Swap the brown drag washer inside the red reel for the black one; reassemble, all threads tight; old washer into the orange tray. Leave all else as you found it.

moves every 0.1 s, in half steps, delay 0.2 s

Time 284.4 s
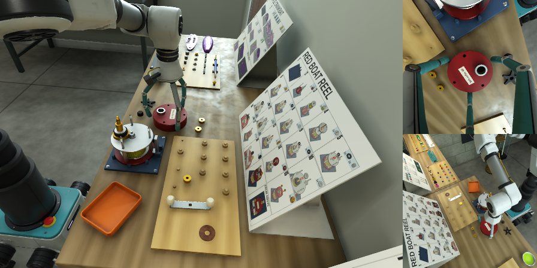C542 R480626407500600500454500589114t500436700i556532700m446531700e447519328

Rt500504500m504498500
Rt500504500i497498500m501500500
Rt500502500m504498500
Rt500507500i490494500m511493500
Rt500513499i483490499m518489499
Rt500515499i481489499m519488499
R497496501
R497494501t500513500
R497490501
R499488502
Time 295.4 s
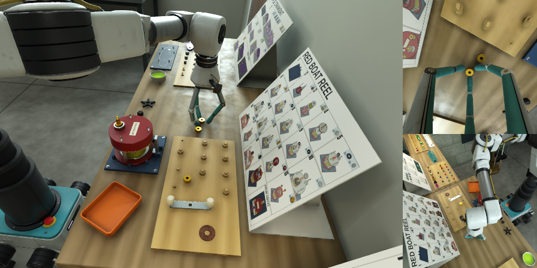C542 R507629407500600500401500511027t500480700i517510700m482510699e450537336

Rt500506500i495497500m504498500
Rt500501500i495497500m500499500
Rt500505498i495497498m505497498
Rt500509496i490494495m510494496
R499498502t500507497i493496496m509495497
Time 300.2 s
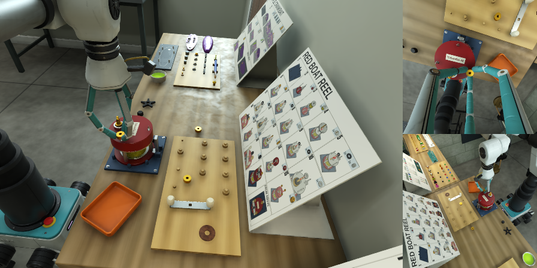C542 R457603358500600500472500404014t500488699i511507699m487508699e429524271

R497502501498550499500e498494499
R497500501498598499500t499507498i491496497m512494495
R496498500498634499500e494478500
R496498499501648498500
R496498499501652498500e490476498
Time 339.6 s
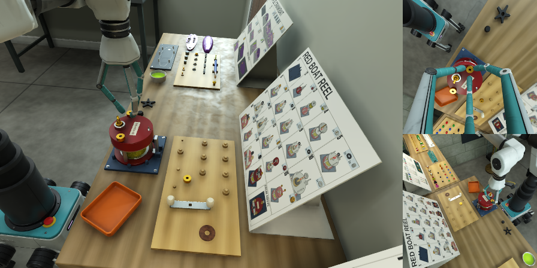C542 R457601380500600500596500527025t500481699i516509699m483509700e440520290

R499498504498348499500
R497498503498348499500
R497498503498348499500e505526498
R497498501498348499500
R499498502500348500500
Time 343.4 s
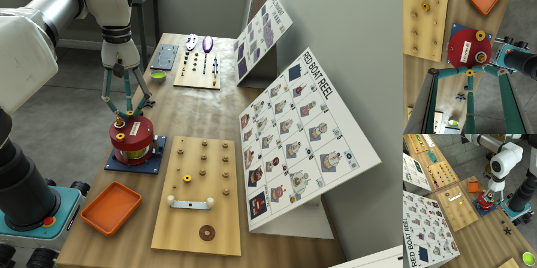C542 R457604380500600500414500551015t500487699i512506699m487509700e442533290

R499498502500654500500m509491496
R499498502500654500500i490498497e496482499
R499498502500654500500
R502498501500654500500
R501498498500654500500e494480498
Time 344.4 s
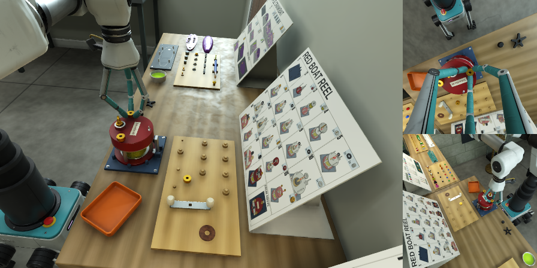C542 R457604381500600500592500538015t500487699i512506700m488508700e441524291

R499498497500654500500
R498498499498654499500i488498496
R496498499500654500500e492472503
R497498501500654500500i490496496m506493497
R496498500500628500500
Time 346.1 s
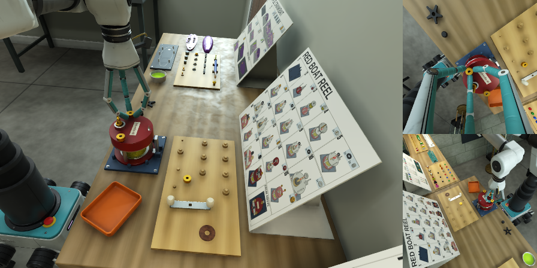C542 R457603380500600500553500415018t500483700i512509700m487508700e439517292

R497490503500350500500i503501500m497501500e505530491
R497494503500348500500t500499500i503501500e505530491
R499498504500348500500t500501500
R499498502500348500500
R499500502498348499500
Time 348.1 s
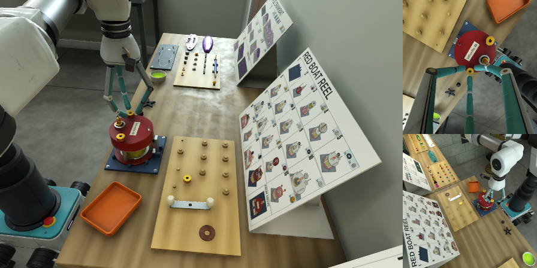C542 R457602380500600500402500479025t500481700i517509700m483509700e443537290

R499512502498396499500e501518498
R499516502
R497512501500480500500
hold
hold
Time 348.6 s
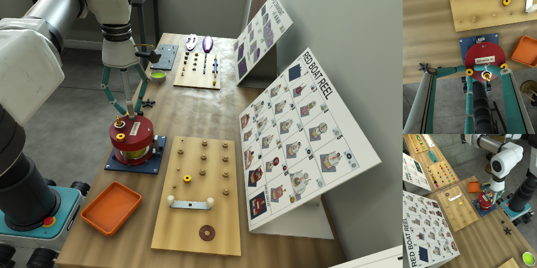C542 R457604380500600499436500423025t500481700i517509700m483509700e443539290

hold
R499498504
hold
Rt500506500i495498500m505497500
hold
Rt500506500i495498500m505497500
Rt500500499i495497500m501500499
Rt500500499i495497500
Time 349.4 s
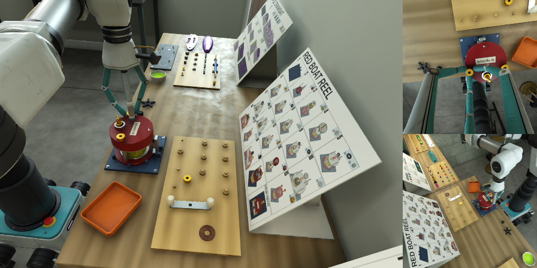C542 R457604380500600500437500422018t500485700i513507700m486508700e443540290

Rt500506498i497498498m506497498
Rt500509498i495497497m509494497
hold
R497498501500526500500
R498498499500574500500i494496498
R498498499501618498500
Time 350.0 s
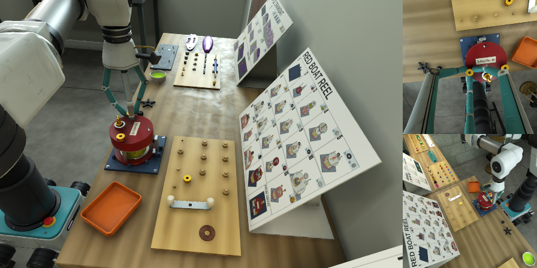C542 R457604380500600500437500423015t500486700i511507699m487508700e443540290

R497498501501642498500e497484497
R499498502500650500500
R499498502500654500500t500507498i492499497m508491497
R499498502500654500500t500506498i492501497m507491497
R497498501500654500500t500505499i492502498m505490498e497484497
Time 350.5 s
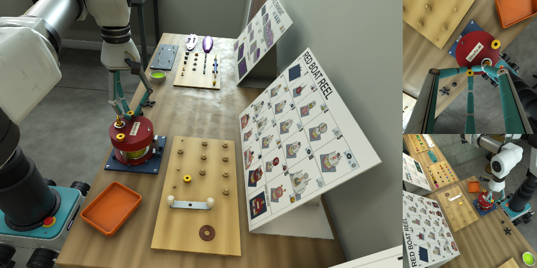C542 R457604380500600500400500498014t500488699i512503699m488510700e443538290

R497498503500654500500i491500497m506490497
R499498504500654500500t500506498i490499497m508490496
R499498504500654500500i489498497m510490496
R499498502500654500500m510491496e496482499
R499498502500654500500
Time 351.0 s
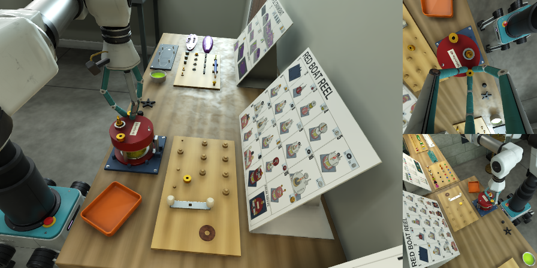C542 R457604380500600500463500593014t500488699i511506699m486508700e442534290

R501498503500654500500
R500498500500654500500e495480496
R500498500500654500500i488499496
R500498500498654499500
R501498498498654499500
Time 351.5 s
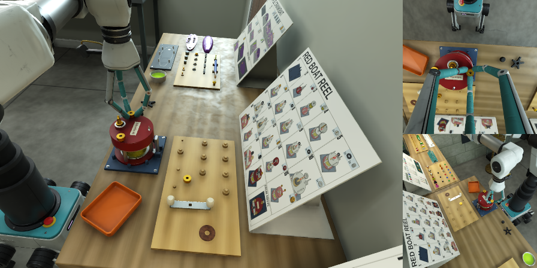C542 R457604380500600500567500574014t500488699i511506699m487508700e442530290

R501498498498654499500e494476498
R501498498501654498500
R501498498501654498500
R499498497500654500500
R499500497500654500500e494476500
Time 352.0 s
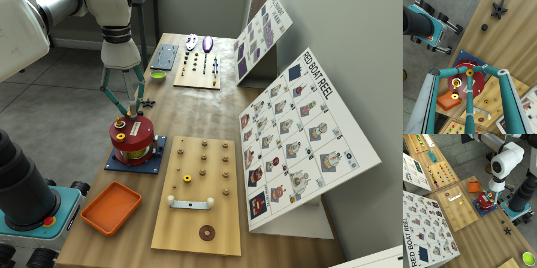C542 R457604381500600500596500473014t500487699i511506699m487507700e441525290

R499500497500654500500
R499498497498628499500
R496498499500582500500i490500497
R498498499
Rm511494496
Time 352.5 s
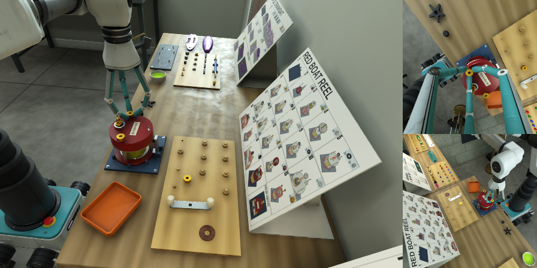C542 R457605380500600500532500405014t500486700i510506699m486506700e440521291

hold
hold
R498498499498494499500t500506498i493499498m508495497
R498496499498480499500t500502499i498500499m503498499
R498490499500440500500t500499500i501500500m499500500
R498484499500396500500t500499500i501501500m499501500e500510494
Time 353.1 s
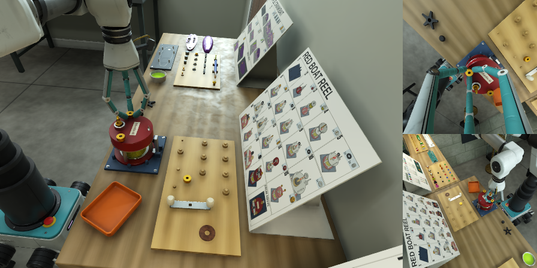C542 R457605380500600500527500404014t500486700i510506699m486506700e440521291

R498482499500364500500t500499500i502501500m499502500
R497484501498352499500t500499500i502501500m498502500
R497490503498350499500t500497500i504502500m497502500
R497496503499348502500e505526498
R497498503499348502500i503501500m500501499
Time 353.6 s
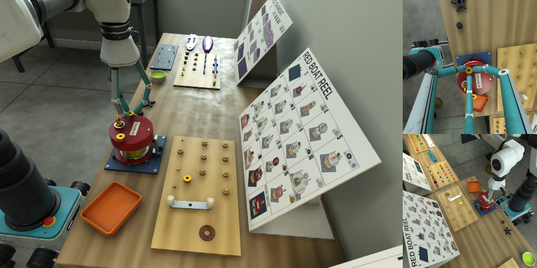C542 R457602380501600500588499453021t500483700i513508699m484508700e441524290

R499498502500348500500
R499498502500348500500
R499498502498348499500e503520497
R497498503498348499500
R497498503498348499500
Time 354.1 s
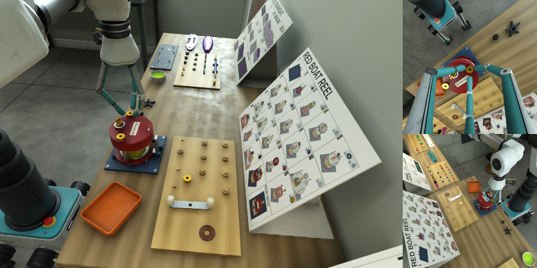C542 R457602380500600500588500547025t500480700i516509699m483509699e441528290

R497500503500348500500
R499500502500348500500e503524499
R499498502500348500500
R497498501498348499500
R497498503498348499500e501518496
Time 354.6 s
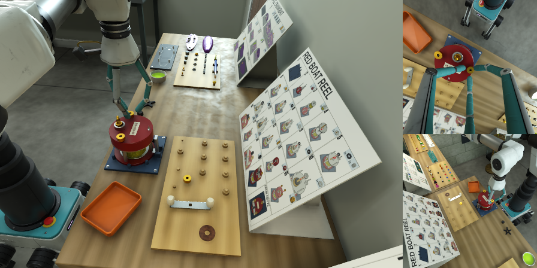C542 R457602380500600500498500600025t500480700i516509699m483509699e442533290

R499498504498348499500
R499498504500348500500
R499498502500348500500
R499498502500346500500e501518498
R497500501498346499500
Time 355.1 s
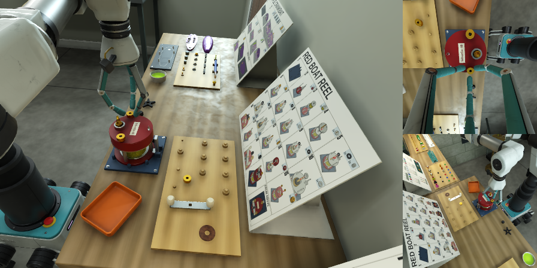C542 R457602380500600500410500544025t500480700i516509699m483509699e443536290

R497502503498348499500
R497504503500356500500
R497510501500396500500
R497516501
hold
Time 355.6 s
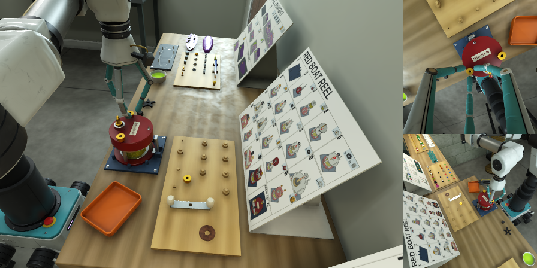C542 R457602380500600500420500440025t500480700i516509699m483509699e443540291

R499506502
hold
hold
hold
Rt500506499i497498500m504498500
hold
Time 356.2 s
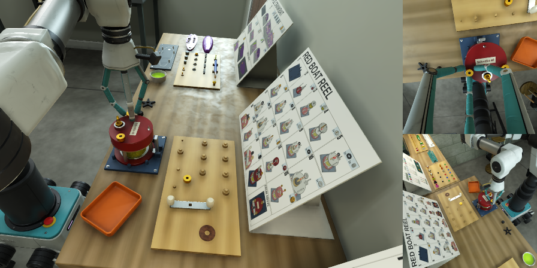C542 R457605380500600500437500423025t500480700i516509699m483509699e443543290

Rt500506500i497498501
Rt500504500i497498500m500501500
Rt500499500i496498500
Ri495498500
Rt500503499i498499499m502498499
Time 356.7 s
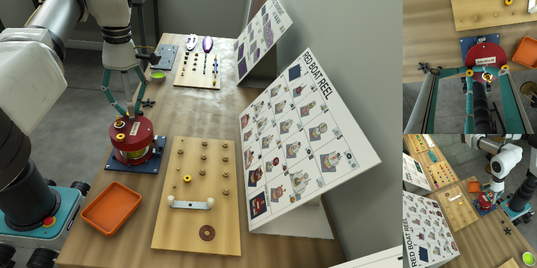C542 R457605380500600500437500423017t500485700i511506700m485509700e443543290

Rt500507498i495497497m506496498
R497498503500524500500i495498498e498492495
R497498503500570500500t500505499
R497498501500612500500
R497498501500636500500i494498498
R497498501500644500500e498488495
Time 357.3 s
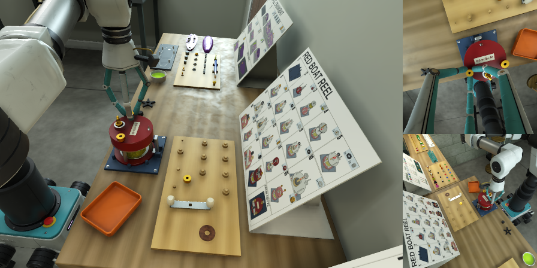C542 R457605380500600500416500446015t500487699i511506699m486509699e443541290

R499498504500648500500
R499498504500648500500i493500498m505494498
R497498503500648500500t500505498i492504498m505492497
R499498504501648498500i491502498m505492498e497486497
R499498504500648500500m505493498
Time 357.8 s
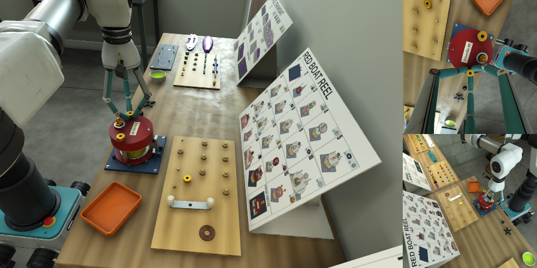C542 R457605380500600500407500536014t500488699i512504699m487510699e443539290

R499498504500648500500t500504499m506494498
R501498503500648500500
R501498503500648500500e497484497
R501498503500648500500
R501498503500648500500
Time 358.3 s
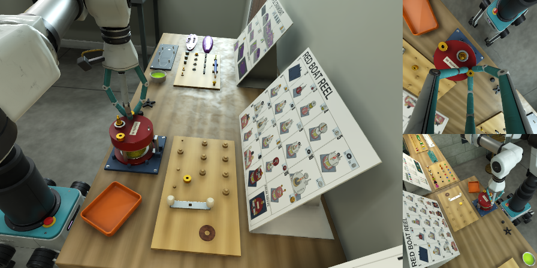C542 R457605380500600500486500599014t500489699i511506699m486510699e443537290

R502498501500648500500
R502498501498648499500e496482494
R503498499498648499500
R501498498498648499500
R501498498500648500500
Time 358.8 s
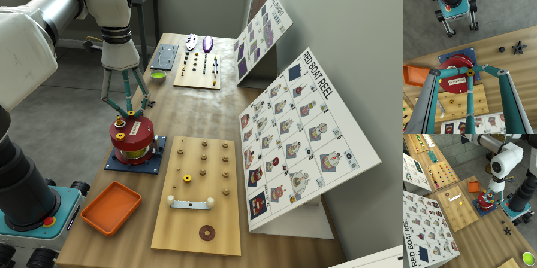C542 R457605381500600500586500551014t500489699i512506700m487509699e442532290

R501498496501648498500e493480491
R501498496501648498500
R501498496498622499500
R501498498498578499500
R501498498
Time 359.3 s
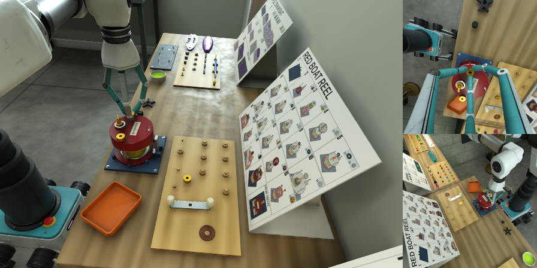C542 R457605381500600500592500460014t500488699i513504699m488509699e442529290

hold
hold
hold
Rt501507497i486502496m506493497
R499498497500506500500t501512496i480500494m511490495
R499498497500538500500i479500493m512489494
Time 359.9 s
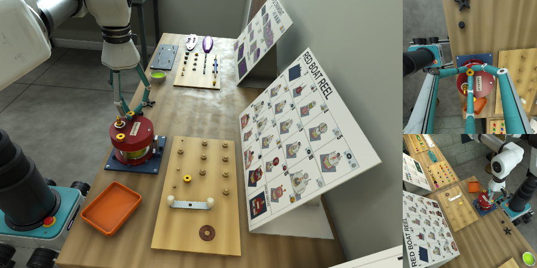C542 R457605381500600500579500439015t500487699i513503699m488509699e442528290

R499498497500576500500t501512496i479500493m512488494
R499500497500604500500t501512496i480501494e497484503
R499500497498610499500t501512496i480502494
R499500497498582499500t501512496m509484494
R497500497500546500500t501512496i482504495m510482494
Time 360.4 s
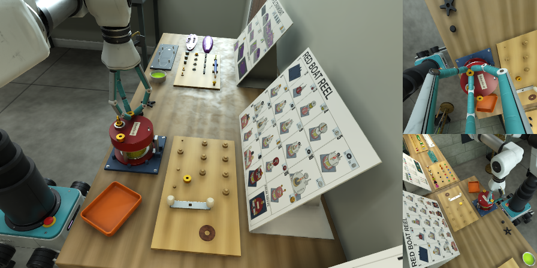C542 R457604381500600501555500417013t500488699i512502699m490511699e441527290

hold
hold
Rt501513495i485501495m509481494
hold
Rt501507498i492500498m505491497
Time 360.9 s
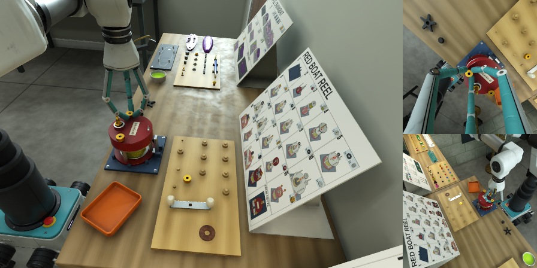C542 R458605380500600501522500402012t500488699i508505698m489512699e441525290

Rt500501500i500499500m500501500
Rt500499500i501500500m499501500
Rt500499500i501501500m498501500
Rt500499499i500502499m498501500
R497498501t500499499i501502499m497501500
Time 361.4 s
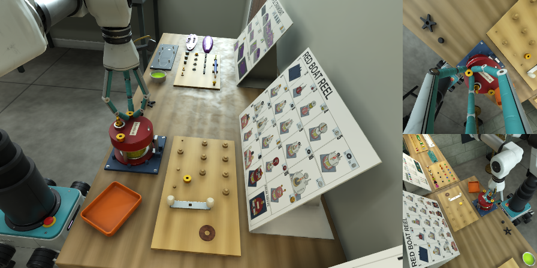C542 R458605380500600500522500402016t500485700i511505699m488512699e441525290

Rt500495499i506505500m495501500
Rt500495500i507505500m496499500
Ri505503501m498498501
Rt500499501
R497496501m500498500
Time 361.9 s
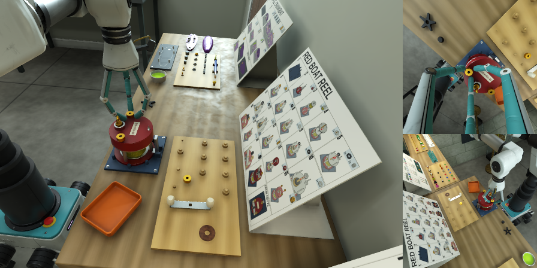C542 R457605380500600500522500402029t500479699i517510699m482513699e441525290

R497492501t500501500
R497478501
R499462504
R504442500500482500500
R514426490500448500500
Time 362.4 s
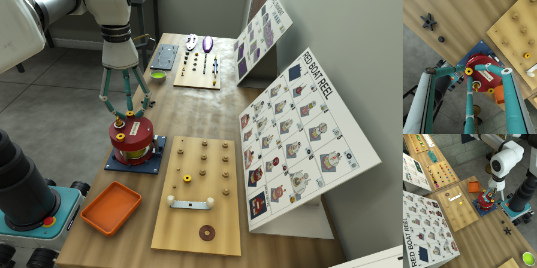C542 R457602380500600500522500402029t500479699i518511699m482510699e440523290

R536432469498410499500
R565454443498384499500
R589478423498372499500
R603494411499366502500
R606500408500362500500
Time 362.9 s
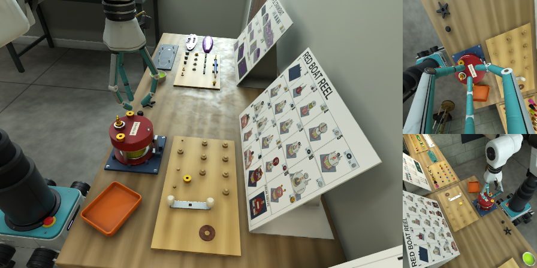C542 R467591372500600500573500432029t500479699i518511699m482510699e438524285

R606506408498362499500
R603514411499360497500
R596540417498360499500e496546481
R586570426498358499500e498552484
R565602443498356499500e500562489
